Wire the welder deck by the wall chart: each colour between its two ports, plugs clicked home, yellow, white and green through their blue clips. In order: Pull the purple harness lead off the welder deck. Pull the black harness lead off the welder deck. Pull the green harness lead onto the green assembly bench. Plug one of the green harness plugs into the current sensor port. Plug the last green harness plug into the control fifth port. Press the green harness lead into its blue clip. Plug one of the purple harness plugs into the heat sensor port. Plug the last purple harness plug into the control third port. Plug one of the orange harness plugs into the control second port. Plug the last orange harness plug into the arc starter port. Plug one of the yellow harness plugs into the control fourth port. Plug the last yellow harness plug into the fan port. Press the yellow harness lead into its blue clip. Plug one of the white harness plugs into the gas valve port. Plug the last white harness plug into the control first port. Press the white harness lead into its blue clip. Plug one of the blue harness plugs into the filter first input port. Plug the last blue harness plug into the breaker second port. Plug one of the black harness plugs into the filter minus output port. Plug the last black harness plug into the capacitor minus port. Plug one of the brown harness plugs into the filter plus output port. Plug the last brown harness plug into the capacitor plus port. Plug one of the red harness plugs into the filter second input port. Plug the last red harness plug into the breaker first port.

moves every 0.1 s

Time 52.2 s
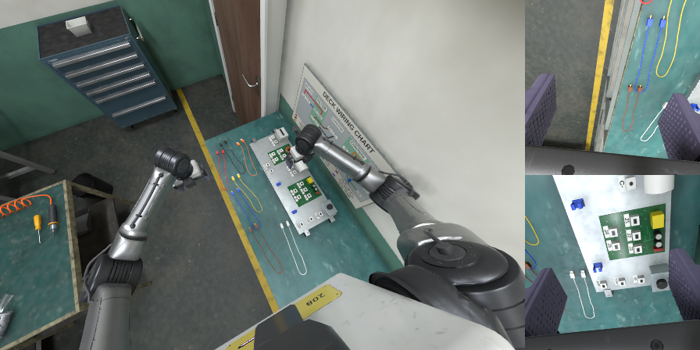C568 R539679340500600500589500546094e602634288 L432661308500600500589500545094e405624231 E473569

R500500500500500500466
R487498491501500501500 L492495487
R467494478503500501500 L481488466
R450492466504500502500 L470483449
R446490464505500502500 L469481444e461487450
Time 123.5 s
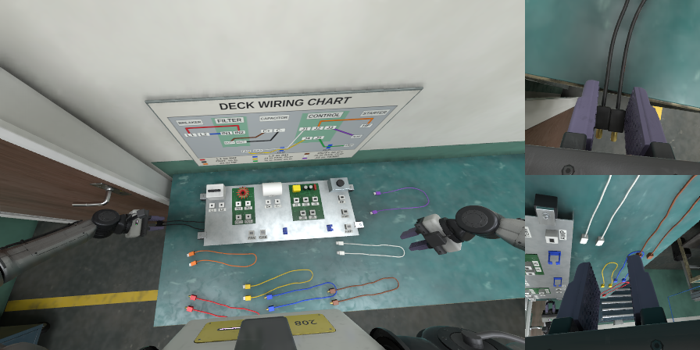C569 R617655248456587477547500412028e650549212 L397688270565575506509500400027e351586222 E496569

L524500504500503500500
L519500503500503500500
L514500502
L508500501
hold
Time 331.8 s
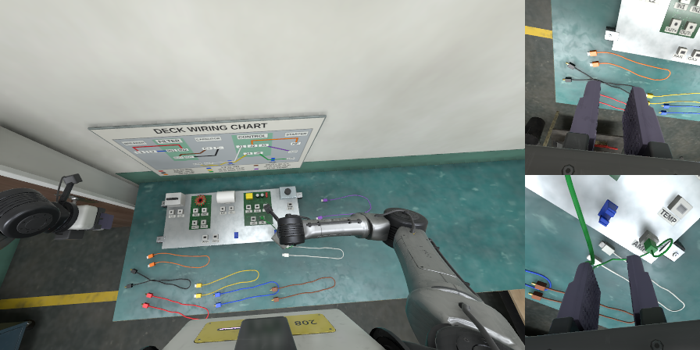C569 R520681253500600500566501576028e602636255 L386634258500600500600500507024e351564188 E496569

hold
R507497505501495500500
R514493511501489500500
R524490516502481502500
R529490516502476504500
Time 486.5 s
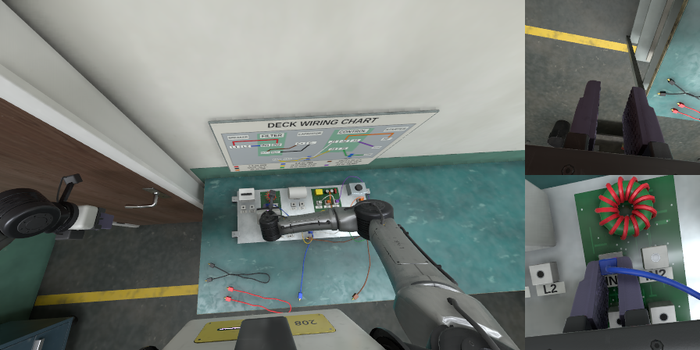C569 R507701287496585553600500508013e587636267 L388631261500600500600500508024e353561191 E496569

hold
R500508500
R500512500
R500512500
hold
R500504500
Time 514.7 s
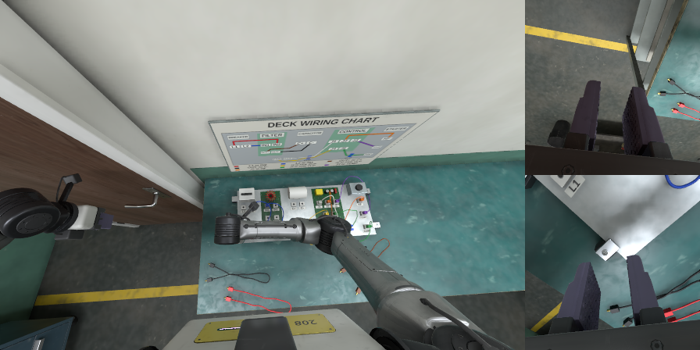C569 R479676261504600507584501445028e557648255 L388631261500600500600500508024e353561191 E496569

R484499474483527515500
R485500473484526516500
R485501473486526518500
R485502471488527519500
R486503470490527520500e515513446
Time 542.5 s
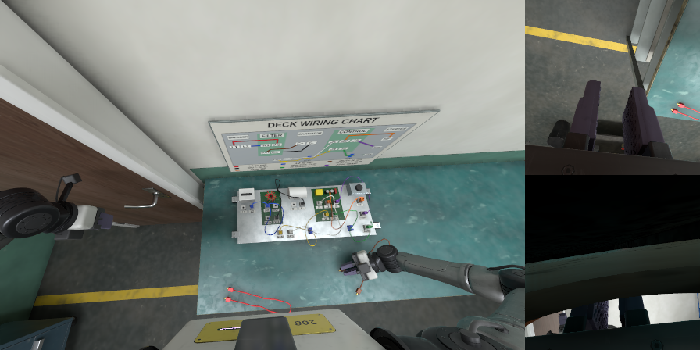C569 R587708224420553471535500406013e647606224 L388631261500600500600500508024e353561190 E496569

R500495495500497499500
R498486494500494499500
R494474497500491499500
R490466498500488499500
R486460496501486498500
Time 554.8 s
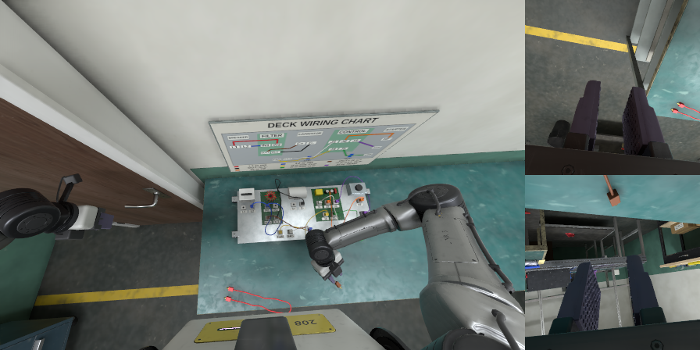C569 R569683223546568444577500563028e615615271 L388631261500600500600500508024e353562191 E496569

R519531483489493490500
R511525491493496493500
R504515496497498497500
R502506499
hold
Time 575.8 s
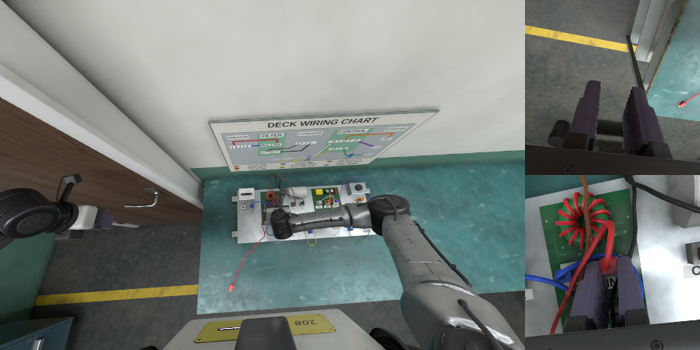C569 R517699288496585553600500507013e595631270 L388631261500600500600500508024e353561191 E496569

R500501498
R500503499
R500505499
R500506500
R500506500
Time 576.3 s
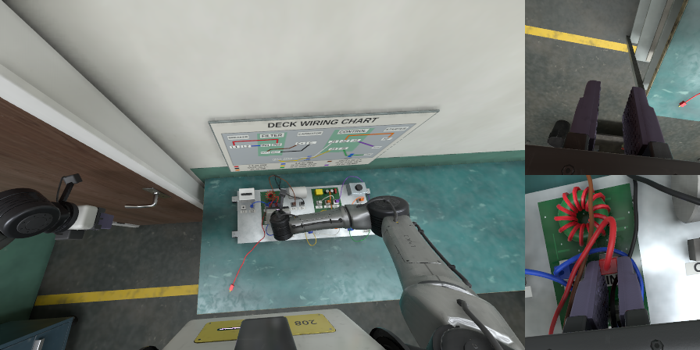C569 R517700288496584553600500507013e595631269 L388631261500600500600500508024e353561191 E496569

hold
hold
hold
R500509500
R500512500
R500512500
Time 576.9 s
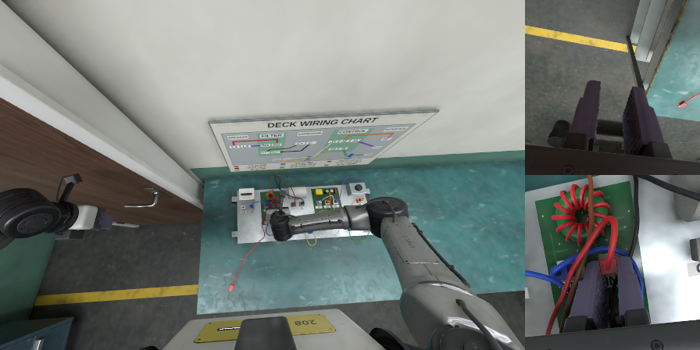C569 R517702288496584554600500507013e594632268 L388631261500600500600500508024e353561191 E496569

hold
R500504500e499498504
R500500500
R500499500
hold
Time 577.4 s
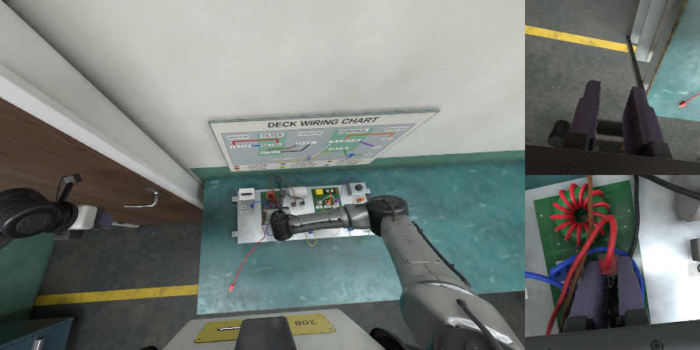C569 R517702288496585553600500507013e594631269 L388631261500600500600500508024e353561191 E496569

hold
R500499500500500500515
hold
hold
hold
hold
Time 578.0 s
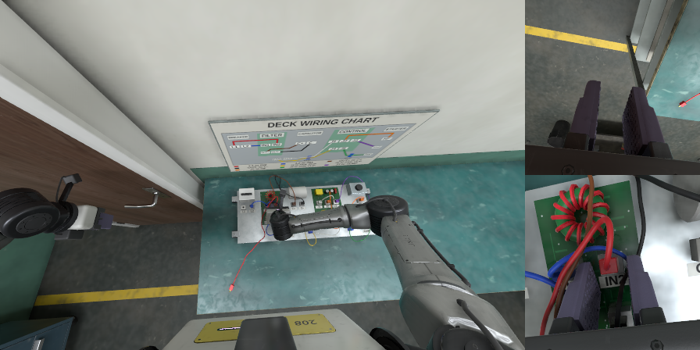C569 R517701288496585553600500507028e594631269 L388631261500600500600500508024e353561191 E496569

hold
R500499499
R500494496
R500487492
R499479487498500500500
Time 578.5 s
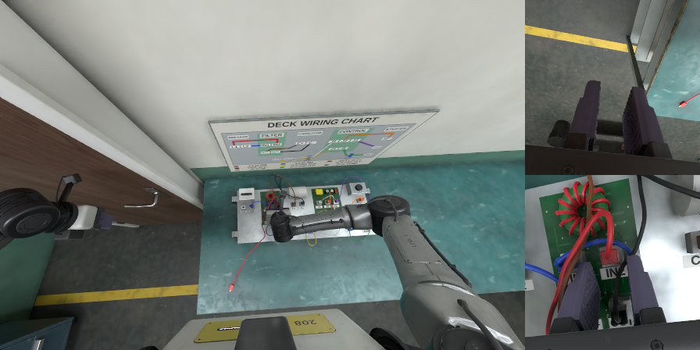C569 R517698285496585553600500507028e595631269 L388631261500600500600500508024e353561191 E496569

R499472484496501500500
R497465481493502499500e502493507
R493461479489504499500e496493509
R485464472482506500500e487499508
R477472463475509500500e479507503
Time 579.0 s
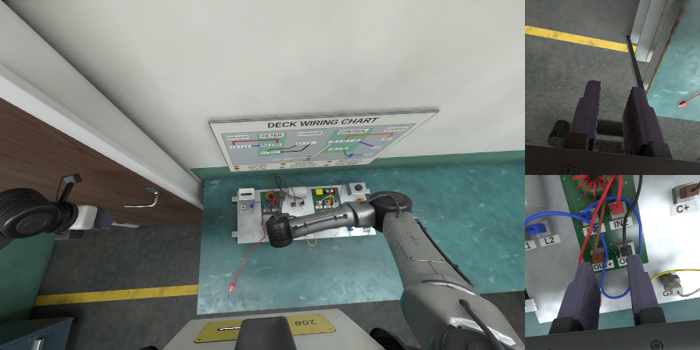C569 R514681275499593538600500502028e595629272 L388631261500600500600500508024e353561191 E496569

R472482457471510501500e473515498
R469489455469510502500e472519492
R468496454468510503500e474522486
R467498453468511505500e476522481
R467501453470511506500
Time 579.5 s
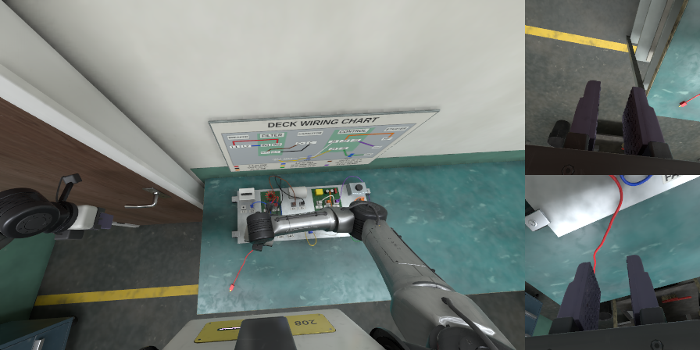C569 R498676250496598480598500481028e581638267 L388631261500600500600500508024e353561191 E496569

R468502453470510507500
R468503453471510508500
R468505455472510509500
R470512456473509509500
R472520458475509510500
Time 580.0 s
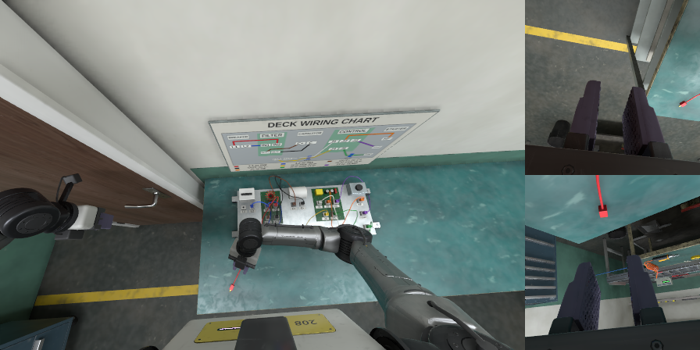C569 R483678228479577440594500467028e574650250 L388631261500600500600500508024e353561191 E496569

R477529464478508509500
R483534471483507508500
R489533482488505506500
R495527489493503504500
R498515495497501503500
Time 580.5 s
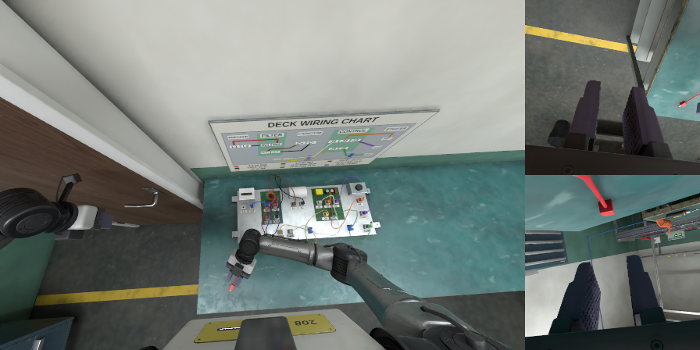C569 R475693215464554424590499457028e571656235 L388631261500600500600500508024e353561191 E496569

hold
R500501501
hold
R499501499
R496505492500501499500
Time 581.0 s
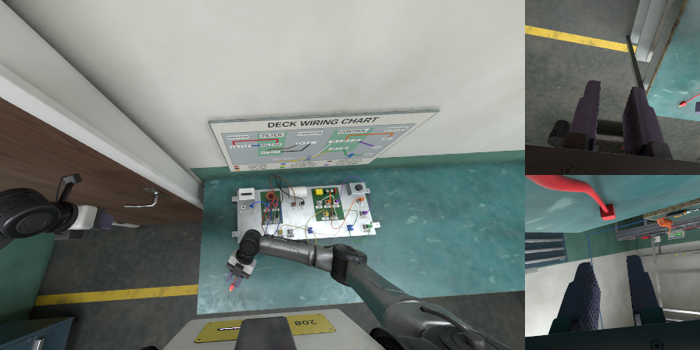C569 R475695214463553424590500457028e571656234 L388631261500600500600500508024e353561191 E496569

R493511485
R492518481500501500500
R492523481
R493523486
R495520491500501500500
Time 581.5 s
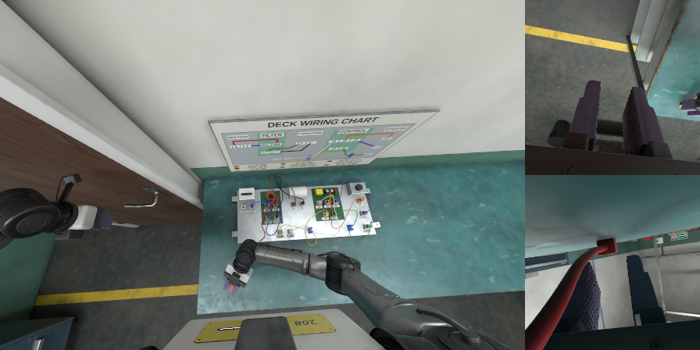C569 R471705205462553424590500455028e566658228 L388631261500600500600500508024e353561191 E496569

R498515496
R500511498
hold
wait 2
R501503500501500499472
hold
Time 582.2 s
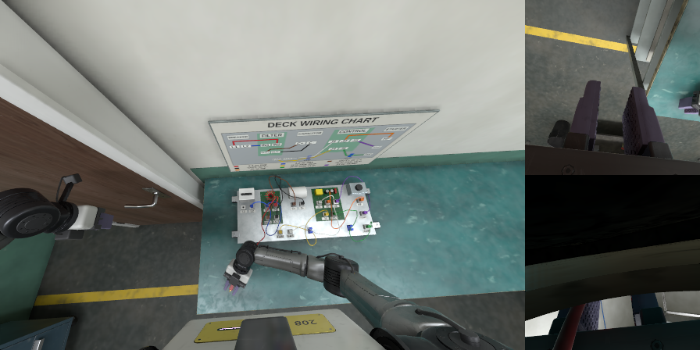C569 R471708205462553424589500455028e565658226 L388631261500600500600500508024e353561191 E496569

hold
R501503500
hold
hold
hold
hold
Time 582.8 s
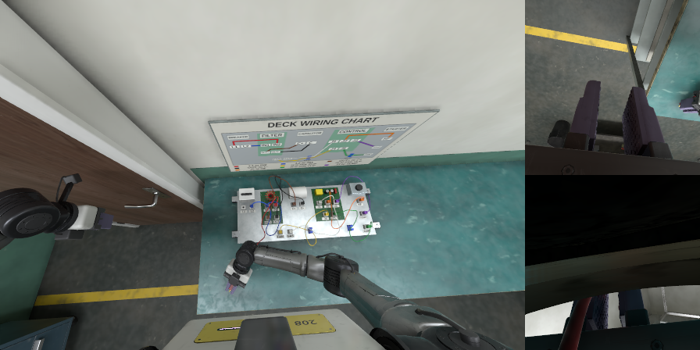C569 R471708205462553424589500455013e565658226 L388631261500600500600500508024e353561191 E496569

R501496499502500499500
R501487499504500498500
R500474500505500497500e508498508
R500466502507501496500e508497511
R501459505508502496500
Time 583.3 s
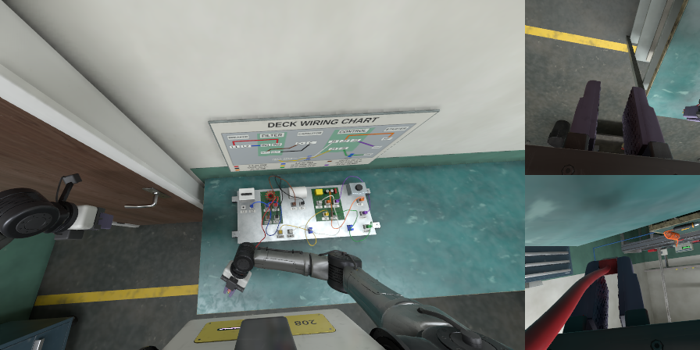C569 R471699205464560429589500454013e568657229 L388631261500600500600500508024e353561191 E496569

R503456506508502495500
R504454509508503495500
R505453515509504495500
R508454523511505494500
R511459532512505492500
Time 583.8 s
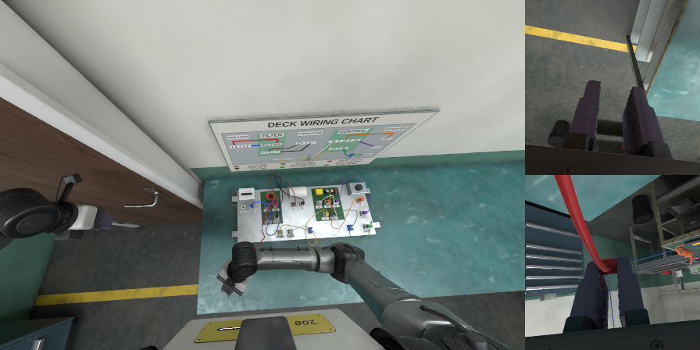C569 R474673213466576445585500448013e570656236 L388631261500600500600500508024e353561191 E496569

R514467541513506491500
R516475548513507490500e500487534
R517484552513507489500
R516491556514507489500
R514498557515507488500
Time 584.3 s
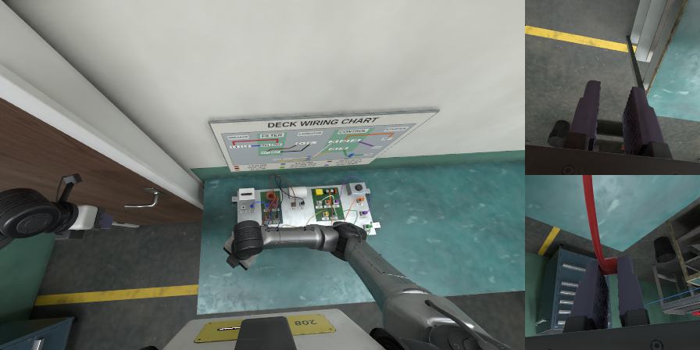C569 R481663236474591467579500438013e570649252 L388631261500600500600500508024e353561191 E496569

R513504557515507487500
R510512556516508486500e496484528
R508518554516508484500e493484526
R505525551517506483500
R502529547517502483500
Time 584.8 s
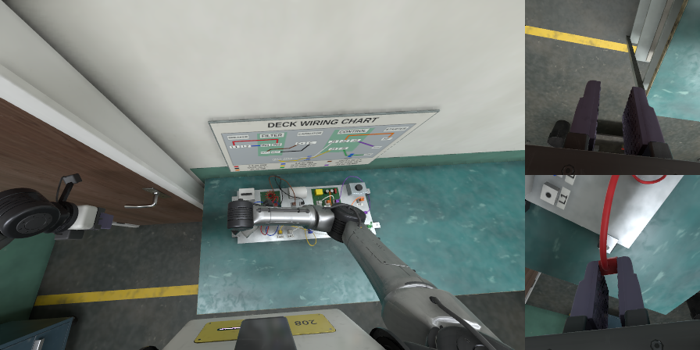C569 R485672267500600499570499428013e566641265 L388631261500600500600500508024e353561191 E496569

R499533540518493484500
R497533532518484484500
R495530520517476487500e482487515
R493525510515472490500e486488513
R493522505513469493500e491490510
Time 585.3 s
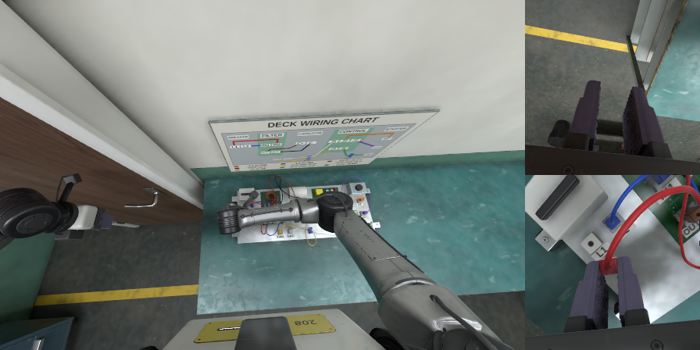C569 R483687280516593533590500457013e557635273 L388631261500600500600500508024e353561191 E496569

R493520504512469495500e495492508
R494518506511470497500e500492508
R495515509509473499500e502491509
R496511511506478500500
R497507511504484500500
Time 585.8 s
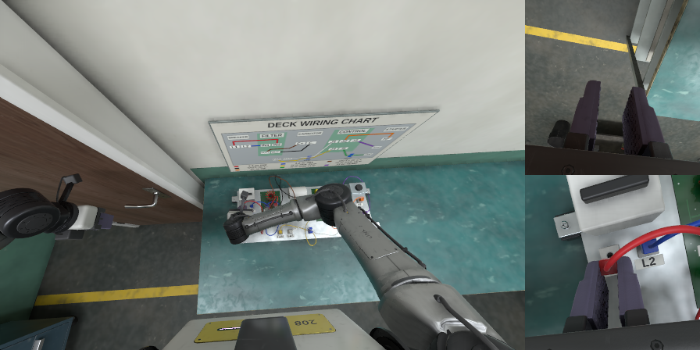C569 R480695284499586552600500503013e556631277 L388631261500600500600500508024e353561191 E496569

R498503507502492500500
R499501503501497500500
R500500500
hold
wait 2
R500505500
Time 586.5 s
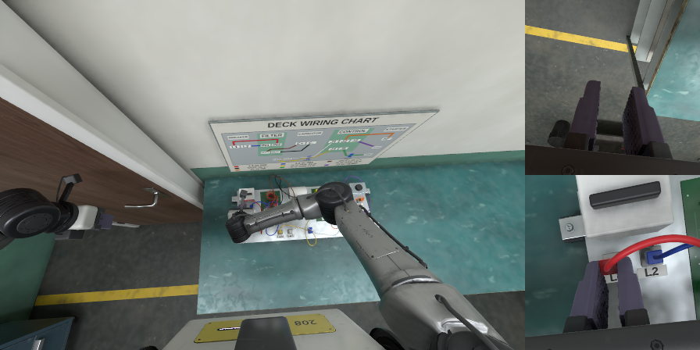C569 R480695285496585553600500508013e557630278 L388631261500600500600500508024e353561191 E496569

R500510499
R500510499
R499508499
R500506500
R500506500
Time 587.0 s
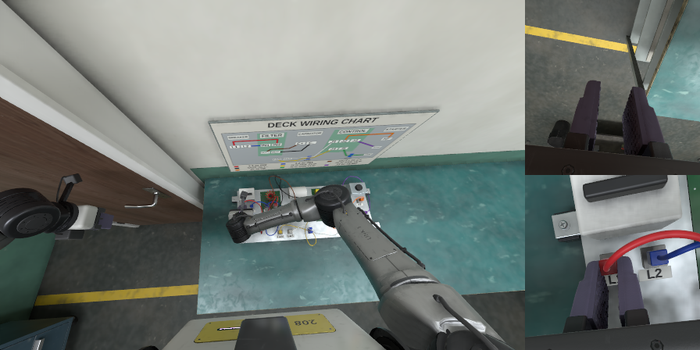C569 R480700285496585553600500507013e556632276 L388631261500600500600500508024e353561191 E496569

R500506500
R500506500
hold
hold
hold
R500508500e498500500
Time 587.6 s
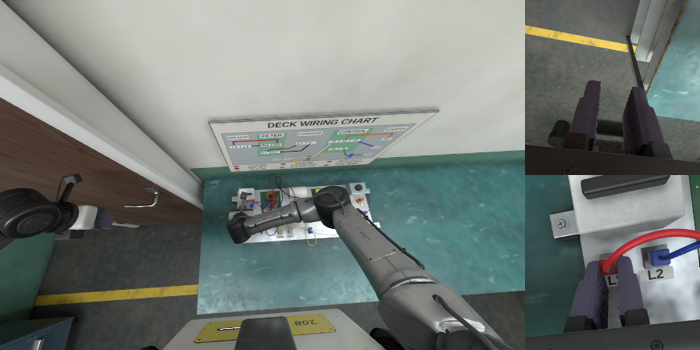C569 R480701285496584554600499507013e556632276 L388631261500600500600500508024e353561191 E496569

R500512500e498501499
R500512500
R500507500
R500504500
R500499500
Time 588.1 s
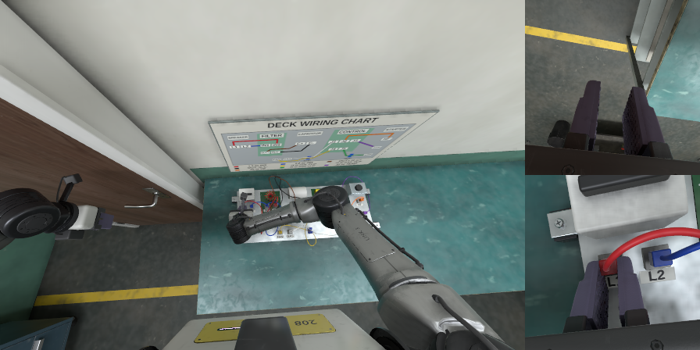C569 R480702285496584554600500507013e555632276 L388631261500600500600500508024e353561191 E496569

hold
hold
hold
R500499500500500501515
hold
hold
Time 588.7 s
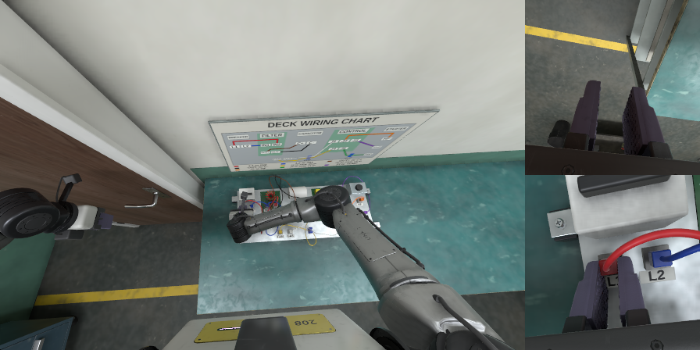C569 R480702285496585553600500508018e556632276 L388631261500600500600500508024e353561191 E496569

hold
hold
hold
hold
R500500499e505512488
Re511524474
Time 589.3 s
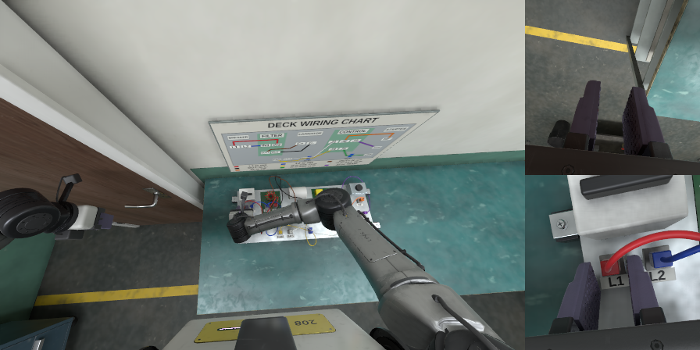C569 R480701285496585553600500508028e557634274 L388631261500600500600500508024e353561190 E496569

R500500499e513530466
Re510529463
R500500501e507527461
Re503525459
Re500523458
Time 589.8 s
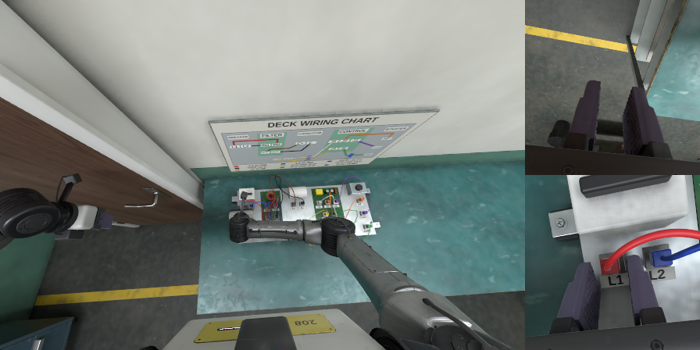C569 R480702285496585552600500508028e562648256 L388631261500600500600500508024e353561191 E496569

Re496520457
Re493518456
Re489515456
Re486513455
Re483510455
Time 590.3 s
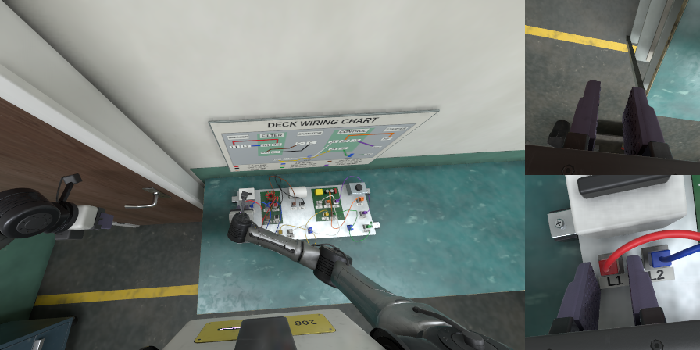C569 R480702285496585552600500508028e558656233 L388631261500600500600500508024e353561191 E496569

Re479507455
R499499500e476504457
Re473501458
R499497499e474498462
R500491494e484498473
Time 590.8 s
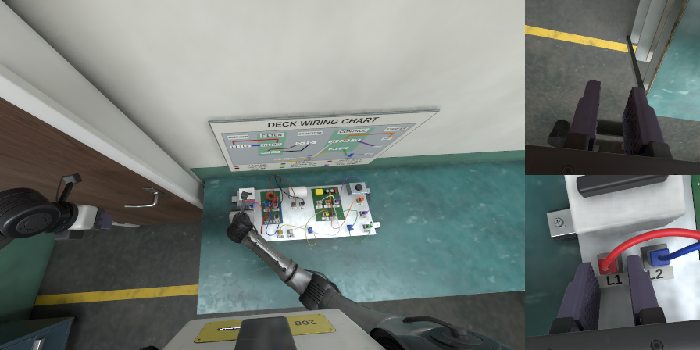C569 R480701285496585552600500508028e547658211 L388631261500600500600500508024e353561191 E496569

R501483490501501500500
R502475486500502500500
R503467483500503500500
R507460480499506500500
R514460477499511500500
